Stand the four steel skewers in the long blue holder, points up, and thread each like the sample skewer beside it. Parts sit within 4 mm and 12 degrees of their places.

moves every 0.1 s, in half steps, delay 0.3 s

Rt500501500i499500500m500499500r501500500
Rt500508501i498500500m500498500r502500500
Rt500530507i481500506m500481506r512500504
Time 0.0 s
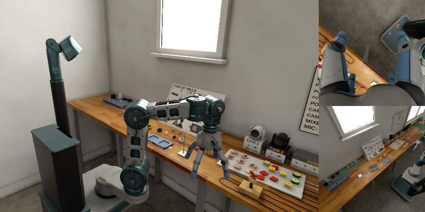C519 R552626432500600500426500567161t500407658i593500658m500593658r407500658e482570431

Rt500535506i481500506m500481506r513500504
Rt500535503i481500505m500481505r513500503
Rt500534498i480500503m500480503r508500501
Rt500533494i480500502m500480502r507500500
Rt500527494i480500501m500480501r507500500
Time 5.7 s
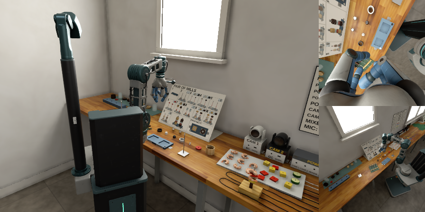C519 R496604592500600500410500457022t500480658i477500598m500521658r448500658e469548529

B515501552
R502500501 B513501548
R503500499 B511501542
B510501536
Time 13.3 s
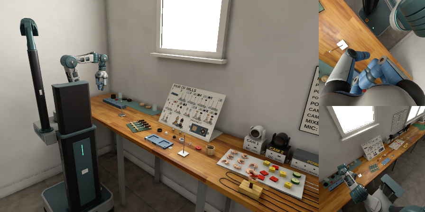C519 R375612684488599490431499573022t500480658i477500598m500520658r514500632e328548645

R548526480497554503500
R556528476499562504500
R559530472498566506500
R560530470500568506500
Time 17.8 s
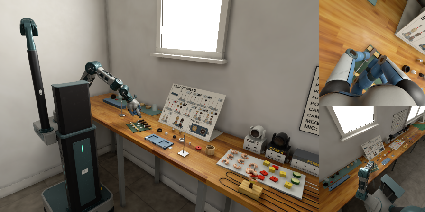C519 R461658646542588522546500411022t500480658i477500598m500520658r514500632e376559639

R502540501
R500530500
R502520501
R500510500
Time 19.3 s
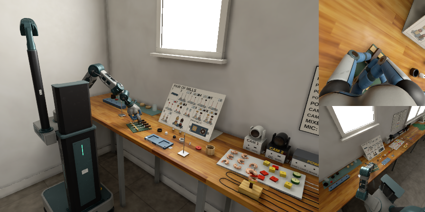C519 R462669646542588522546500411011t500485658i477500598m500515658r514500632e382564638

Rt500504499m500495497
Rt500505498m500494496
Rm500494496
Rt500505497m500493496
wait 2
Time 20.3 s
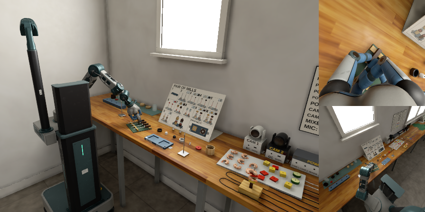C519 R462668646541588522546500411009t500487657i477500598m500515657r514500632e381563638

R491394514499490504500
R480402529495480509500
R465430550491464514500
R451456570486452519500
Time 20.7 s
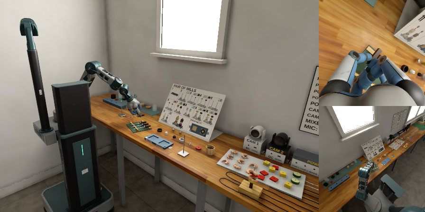C519 R461648647541589522549500413009t500487657i477500598m500515657r514500632e372557640

R443476583481442519500
R438482592479438521500
R435486595478438518500
R435486595474436515500
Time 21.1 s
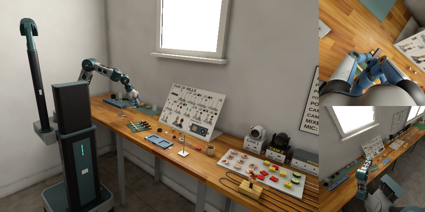C519 R453638657526593524569499428009t500487657i477500598m500515657r514500632e369554645

R434486597473436512500
R435486595472436510500
R435486595471438506500
R432486596470438501500
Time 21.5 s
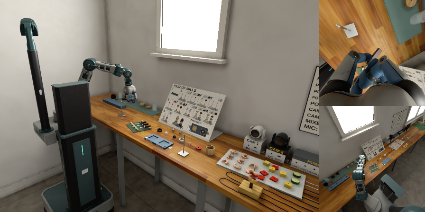C519 R438635679505599512596499470009t500487657i477500598m500515657r514500632e367555654

R430488597471438497500
R430490595470436495500
R431494594471436491500
R429500593472438489500
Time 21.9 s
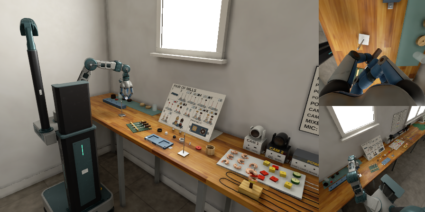C519 R426632695501600496600499509009t500487657i477500598m500515657r514500632e360556668

R427506592473438485500
R428510590474438483500
R426516588475438480500
R427522586478438476500
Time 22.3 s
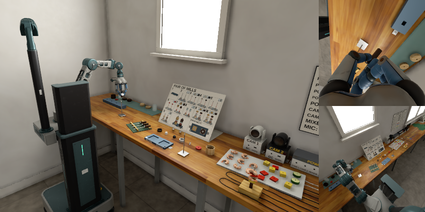C519 R410631717516597479582499557009t500487657i477500598m500515657r514500632e355560684

R427526586482436476500
R429528585485436474500
R433530586490438472500
R433530588494438471500
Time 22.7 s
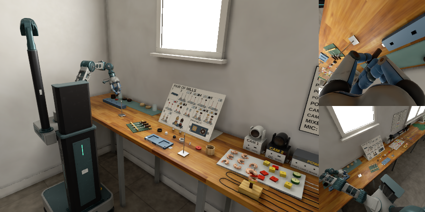C519 R398634733537590476554500584009t500487657i477500598m500515657r514500632e341565695

R431528587496436472500e442502503
R431528585501436471500e449504501
R434530582505438472500
R438528579506440475500
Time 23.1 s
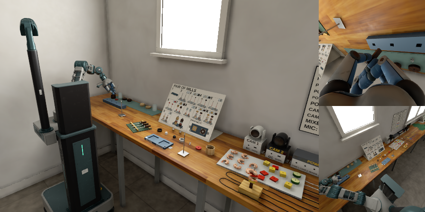C519 R382640753563577496507500600009t500487657i477500598m500515657r514500632e327566698

R442526572507444477500
R447526567508450480500
R454522561512454483500
R458520554511458485500
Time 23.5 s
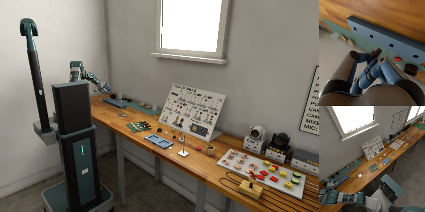C519 R371645769572565523470500595009t500487657i477500598m500515657r514500632e318567698

R467518544511464487500
R468518540509468490500
R477520533509476492500
R482522524506482494500
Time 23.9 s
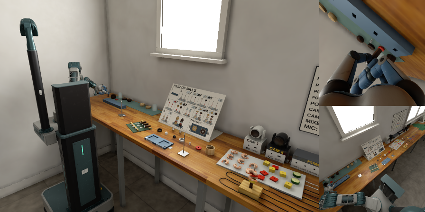C519 R361649782568553551439500580009t500487657i477500598m500515657r514500632e315570700

R489522513505488497500
R496520505
R502512501500498500500
hold
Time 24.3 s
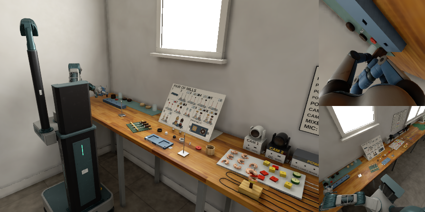C519 R357653788563548562430500571009t500487657i477500598m500515657r514500632e314573702

hold
hold
hold
hold
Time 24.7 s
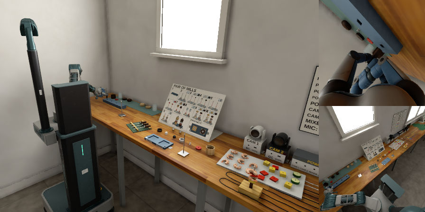C519 R357655788561547563428500570009t500487657i477500598m500515657r514500632e314574703

R503504499502498501500
R503508497502494501500
R503512499
R500512500
R497512501
R498512499
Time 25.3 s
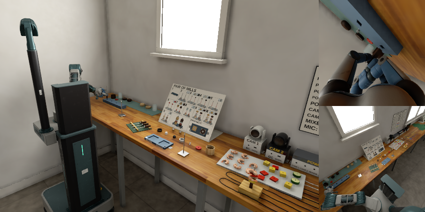C519 R357656788560547565427499568009t500487657i477500598m500515657r514500632e315574703

R500516500
R500520500
R500520500
R501520498
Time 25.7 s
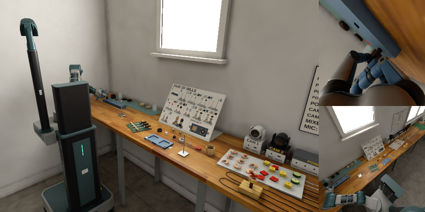C519 R357659788560547565427499568009t500487657i477500598m500515657r514500632e315576705

R500514500
R500510500
hold
hold
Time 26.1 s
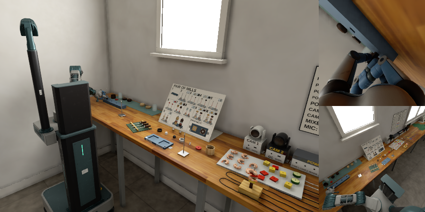C519 R357663788560547565427499568009t500487657i477500598m500515657r514500632e314579706

Rt500492500m500506500
Rt500488499m500508500
Rt500489498
Rt500495500m500504500
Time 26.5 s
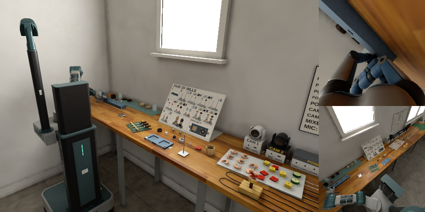C519 R357664788560547565427499568009t500487657i477500598m500515657r514500632e314579707

Rt500502501m500500501
Rt500504502
Rm500498500
hold
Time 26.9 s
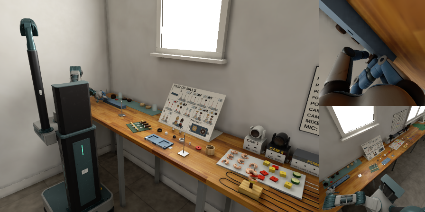C519 R357664788560547565427499568027t500476656i477500598m500522657r514500632e314579707

Rt500501500
hold
hold
hold
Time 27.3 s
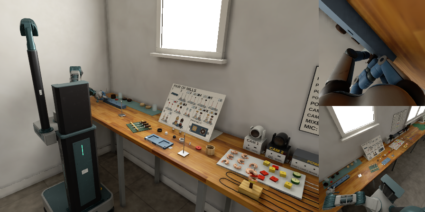C519 R357664788560547565427499568022t500480658i477500598m500520658r514500632e314579707

hold
R486490485
R470480470500502500500
R449470448499506502500
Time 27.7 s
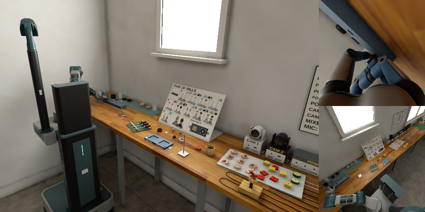C519 R357664788560547565427499568021t500480657i477500598m500520657r514500632e314579707

R439468433497512503500
R439476420492522506500
R448486412488536511500
R469494404486548517500e470476468
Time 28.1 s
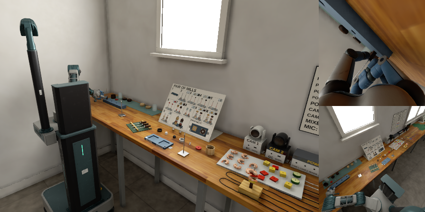C519 R350660780561548564428499570021t500480657i477500598m500520657r514500632e307572701

R494496398488554519500
R525498395489554522500
R541500397489554522500
R552500401491552522500
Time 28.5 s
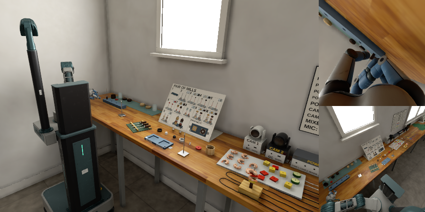C519 R341657761570558543448499586021t500480657i477500598m500520657r514500632e300566693

R560500403493550523500
R565498405495548522500
R567498406497548522500
R567498406500548521500
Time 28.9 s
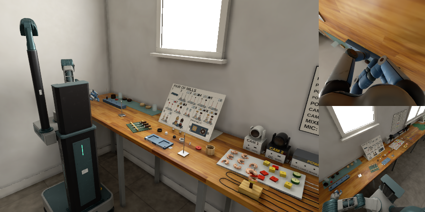C519 R350657740570570514482498598021t500480657i477500598m500520657r514500632e309559687

R565500405502550521500
R565500405504550522500
R565498405505548523500
R565498405506546521500
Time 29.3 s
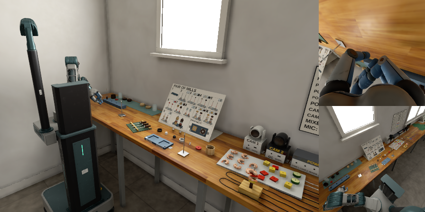C519 R363657720559580492516498599021t500480657i477500598m500520657r514500632e323553679

R565498405509546519500
R565498405511546518500e561488427
R566498403511546518500e556492423
R566498403514546517500e546494426
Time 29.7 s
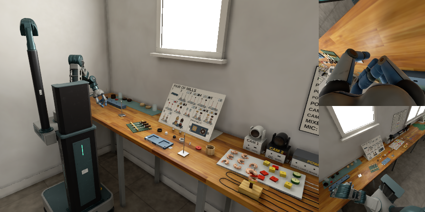C519 R376657700541588478548499588021t500480657i477500598m500520657r514500632e336550665

R563500405514548515500e537496430
R563498405517548514500
R566500403517546512500
R566498403518546510500
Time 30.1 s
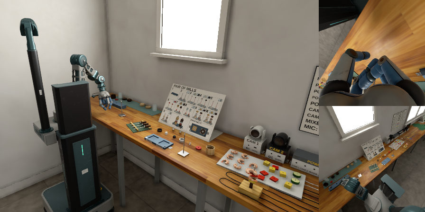C519 R389657680522595476575499567021t500480657i477500598m500520657r514500632e346548650

R562500402518546508500
R564500403519546506500
R562500402519546506500
R564498403522546505500
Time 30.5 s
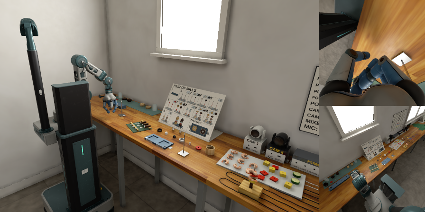C519 R403657657506599485594499534021t500480657i477500598m500520657r514500632e351548638

R562498402523546501500
R562500402521546498500
R563500407520546498500e551502443
R571500415523550495500
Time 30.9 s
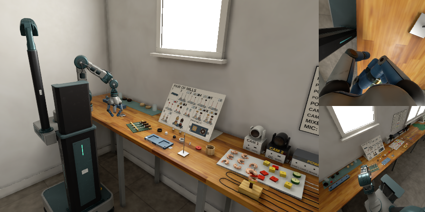C519 R416657637500600499600500501021t500480657i477500598m500520657r514500632e360548629

R578502426526556491500
R584502453524558489500
R584502485523554488500
R582504513519550487500
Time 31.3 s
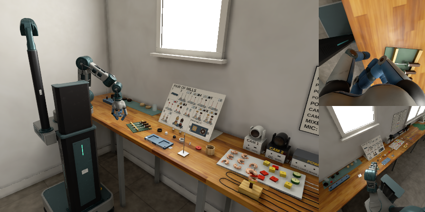C519 R429657621504599513595500470021t500480657i477500598m500520657r514500632e371549617

R575504534517548485500
R570504551515544486500
R565502560513538485500
R559502558509532486500
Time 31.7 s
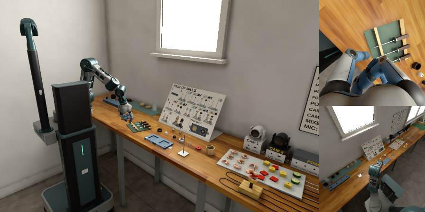C519 R446658619519595523577501436021t500480657i477500598m500520657r514500632e380551614

R548502553506528487500
R538502546506524489500
R528502536505518491500
R519500525502512492500
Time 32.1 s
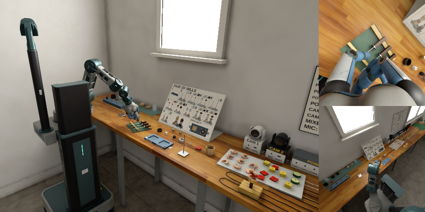C519 R460658629533591524558501418021t500480657i477500598m500520657r514500632e384553620

R514500517501508496500
hold
R503500505
hold
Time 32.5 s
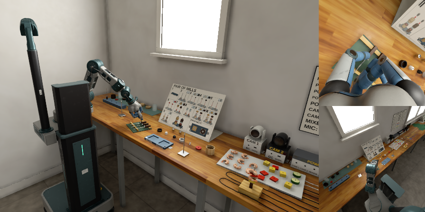C519 R466659636541589522547500412021t500480657i477500598m500520657r514500632e385554623

hold
hold
hold
hold
hold
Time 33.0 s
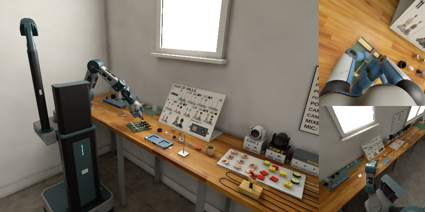C519 R466659637541588522546500411021t500480657i477500598m500520657r514500632e386554624

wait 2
R500518500
R500534500
R500542500501500498500
R500536500
R500528500
R500520500
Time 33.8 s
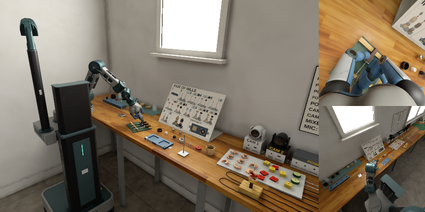C519 R467664637541588522547500412021t500480657i477500598m500520657r514500632e389556623

R500510500
hold
hold
hold
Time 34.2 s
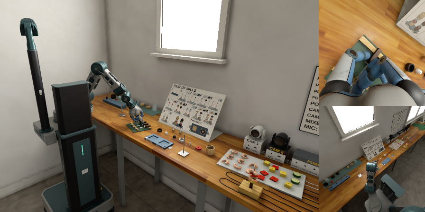C519 R467669637542588522547500412021t500480657i477500598m500520657r514500632e392558623

hold
Rt500506500m500494500
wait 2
Rm500497500
Rt500502500m500497500
Rt500503499m500495499
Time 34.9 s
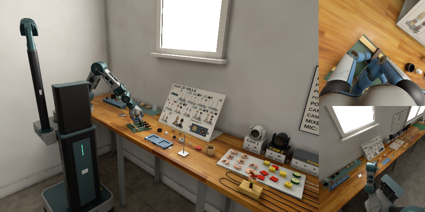C519 R467669637542588522546500411012t500485658i477500598m500516658r514500632e392558623

Rt500504499m500494499
Rm500494498
Rt500504498m500493497
Rt500505497m500493495
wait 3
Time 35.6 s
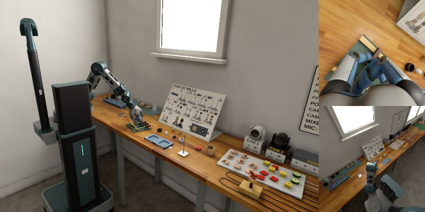C519 R467669637542588522546500411009t500486658i477500598m500514658r514500632e392557623

R500478500
R500454500
R496426505497496501500
R489410513496490505500
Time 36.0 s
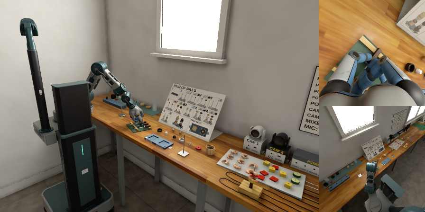C519 R467666637542588522546500411009t500487657i477500598m500514657r514500632e391557623

R479416533493476508500
R467434552491462514500
R457454570486450519500
R450468579481442519500
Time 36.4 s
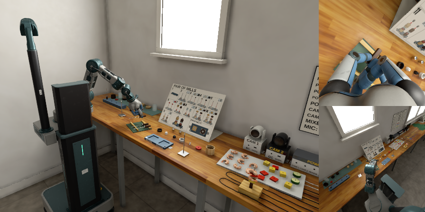C519 R463649641536590523556499417009t500487657i477500598m500514657r514500632e381552626

R446474586479440519500
R446476586478440518500
R445476588474438515500
R443476589473438512500e496504547
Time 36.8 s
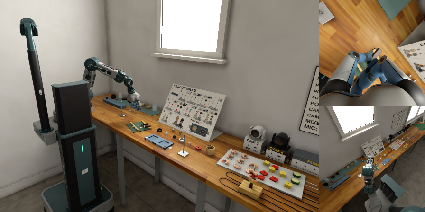C519 R454643655517596522581499442009t500487657i477500598m500514657r514500632e378551631

R441476588474438509500
R441476586473440506500
R443476589472440502500
R442478591471440499500
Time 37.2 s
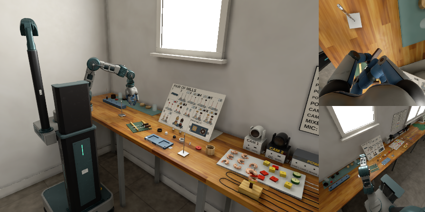C519 R441638674502600506599499487009t500487657i477500598m500514657r514500632e377552641

R441480586472438495500
R440484586473438492500
R437490587472440489500
R437496587473440485500
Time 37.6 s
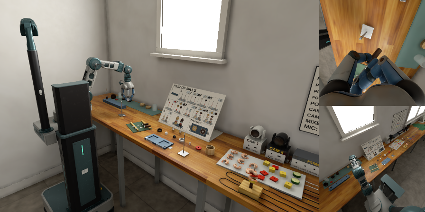C519 R431633689503599490597499525009t500487657i477500598m500514657r514500632e372553655

R438504585474440483500
R438508583477440480500
R438514583479440479500
R439520581482440476500
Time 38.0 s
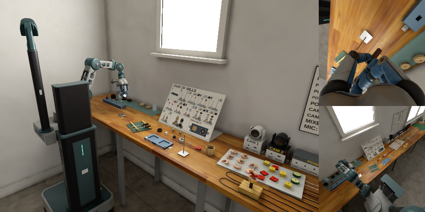C519 R418632707519595477577499563009t500487657i477500598m500514657r514500632e363557672

R439524580485440474500
R439526580488440473500
R439528580492440472500e448504517
R439528580494438473500
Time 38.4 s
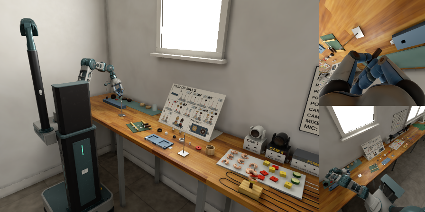C519 R407635724544587479543499590009t500487657i477500598m500514657r514500632e350558682

R440528578498440472500
R440530578502440473500
R443528576504442474500
R449526570505444477500
